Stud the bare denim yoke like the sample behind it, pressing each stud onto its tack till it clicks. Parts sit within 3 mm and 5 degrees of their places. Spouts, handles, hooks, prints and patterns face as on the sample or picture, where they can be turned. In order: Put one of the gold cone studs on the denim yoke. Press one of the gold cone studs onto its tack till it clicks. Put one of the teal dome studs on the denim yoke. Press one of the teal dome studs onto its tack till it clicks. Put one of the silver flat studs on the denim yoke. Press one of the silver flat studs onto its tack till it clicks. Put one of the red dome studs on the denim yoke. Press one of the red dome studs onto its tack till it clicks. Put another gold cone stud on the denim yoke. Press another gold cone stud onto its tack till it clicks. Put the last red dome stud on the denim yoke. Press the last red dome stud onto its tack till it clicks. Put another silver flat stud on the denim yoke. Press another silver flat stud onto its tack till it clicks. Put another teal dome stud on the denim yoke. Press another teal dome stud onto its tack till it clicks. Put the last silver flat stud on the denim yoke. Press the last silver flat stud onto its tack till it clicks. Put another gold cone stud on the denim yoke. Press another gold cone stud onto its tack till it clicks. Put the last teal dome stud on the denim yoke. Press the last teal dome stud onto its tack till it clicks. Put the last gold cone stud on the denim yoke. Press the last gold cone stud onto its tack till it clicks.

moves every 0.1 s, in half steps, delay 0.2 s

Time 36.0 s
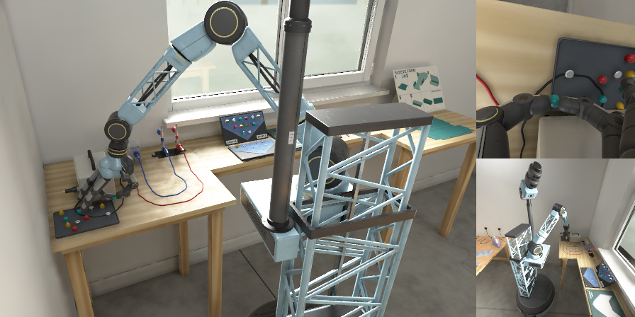C527 R398678521477597501418482446009t500481658i530601674m500513660r470601674e494527525

R600494581511494506500i500496502r500496502
R597496587510494499500
R596498588510494496500
R593498591509496495500
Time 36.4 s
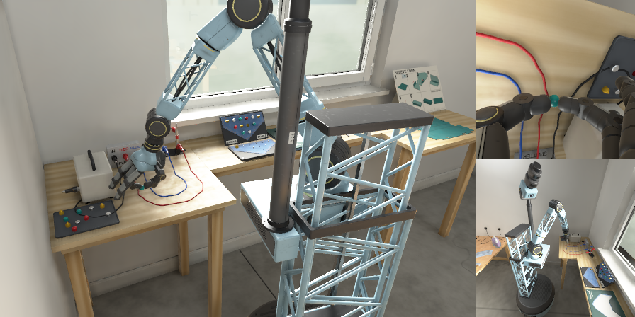C527 R419676537471595507422480441008t500481658i530596676m500513660r470596676e509518526

R592498589507496493500
R590498594507496490500
R589500595507494490500
R589500595507494493500
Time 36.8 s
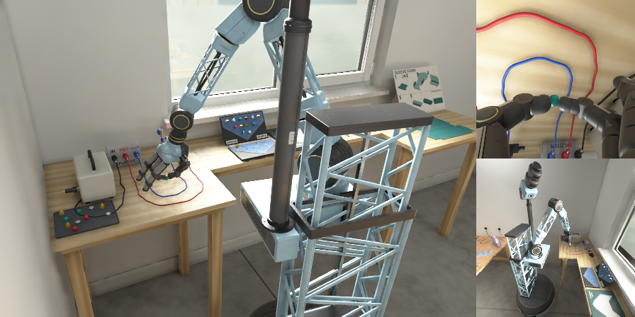C527 R437676556474596511423487437008t500481658i530595677m500513660r470595677e520514532

R589498595507494493500
R590500596507496493500
R586500595507496493500
R586500598507496493500
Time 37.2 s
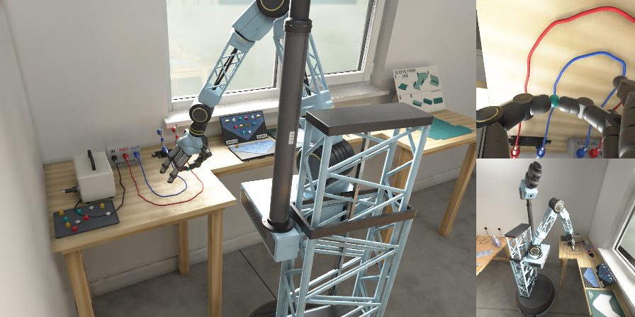C527 R455676575478596515426493433008t500481658i530595677m500513660r470595677e530513540

R586498598509494492500
R584498599509494492500
R584500599507494493500
R582500602507496493500
